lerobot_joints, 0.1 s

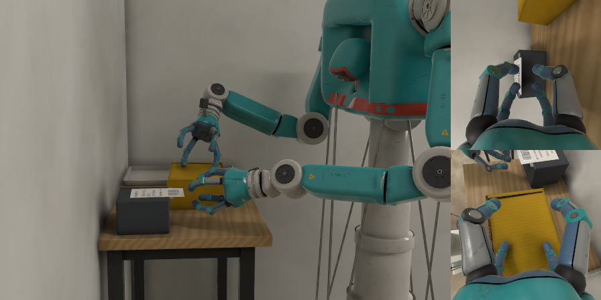R joints 15 -8 11 101 37 -95 65, 464 -129 116, 30 69 -66, 56 -68 -46, 99, tips 0 -56 123, 56 0 123, 0 56 123, -55 0 123. L joints 5 19 -36 95 -12 -13 83, 485 92 74, 83 -50 -23, -53 -61 -59, 33, tips 0 23 124, 23 0 123, 0 -23 123, -24 0 123. Torso joints 503. Base. Camera 605 1237 368, -15 -97 -17, -99 15 1
{"right_j1.pos": 15.4, "right_j2.pos": -7.6, "right_j3.pos": 10.8, "right_j4.pos": 101.5, "right_j5.pos": 36.6, "right_j6.pos": -95.2, "right_j7.pos": 65.3, "right_grip.pos": 79, "right_thumb_x.pos": 0.0, "right_thumb_y.pos": -56.5, "right_thumb_z.pos": 123.1, "right_index_x.pos": 56.2, "right_index_y.pos": 0.0, "right_index_z.pos": 123.3, "right_middle_x.pos": 0.0, "right_middle_y.pos": 56.1, "right_middle_z.pos": 123.4, "right_ring_x.pos": -54.8, "right_ring_y.pos": 0.0, "right_ring_z.pos": 123.3, "left_j1.pos": 5.4, "left_j2.pos": 18.8, "left_j3.pos": -36.1, "left_j4.pos": 95.1, "left_j5.pos": -12.0, "left_j6.pos": -12.5, "left_j7.pos": 83.4, "left_grip.pos": 26, "left_thumb_x.pos": 0.0, "left_thumb_y.pos": 23.3, "left_thumb_z.pos": 123.5, "left_index_x.pos": 23.4, "left_index_y.pos": 0.0, "left_index_z.pos": 122.9, "left_middle_x.pos": 0.0, "left_middle_y.pos": -23.2, "left_middle_z.pos": 123.2, "left_ring_x.pos": -23.9, "left_ring_y.pos": 0.0, "left_ring_z.pos": 123.0, "t1.pos": 502.6, "forward.pos": 0.0, "left.pos": 0.0, "turn_left.pos": 0.0}

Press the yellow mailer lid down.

{"right_j1.pos": 15.0, "right_j2.pos": -7.6, "right_j3.pos": 10.7, "right_j4.pos": 100.3, "right_j5.pos": 36.6, "right_j6.pos": -94.0, "right_j7.pos": 64.3, "right_grip.pos": 79, "right_thumb_x.pos": 0.0, "right_thumb_y.pos": -56.9, "right_thumb_z.pos": 123.1, "right_index_x.pos": 55.9, "right_index_y.pos": 0.0, "right_index_z.pos": 123.1, "right_middle_x.pos": 0.0, "right_middle_y.pos": 55.9, "right_middle_z.pos": 123.3, "right_ring_x.pos": -57.0, "right_ring_y.pos": 0.0, "right_ring_z.pos": 123.5, "left_j1.pos": 5.7, "left_j2.pos": 18.8, "left_j3.pos": -36.1, "left_j4.pos": 94.8, "left_j5.pos": -11.9, "left_j6.pos": -12.4, "left_j7.pos": 83.5, "left_grip.pos": 27, "left_thumb_x.pos": 0.0, "left_thumb_y.pos": 23.6, "left_thumb_z.pos": 123.0, "left_index_x.pos": 23.5, "left_index_y.pos": 0.0, "left_index_z.pos": 123.2, "left_middle_x.pos": 0.0, "left_middle_y.pos": -23.6, "left_middle_z.pos": 123.4, "left_ring_x.pos": -24.2, "left_ring_y.pos": 0.0, "left_ring_z.pos": 123.1, "t1.pos": 502.4, "forward.pos": 0.0, "left.pos": 0.0, "turn_left.pos": 0.0}
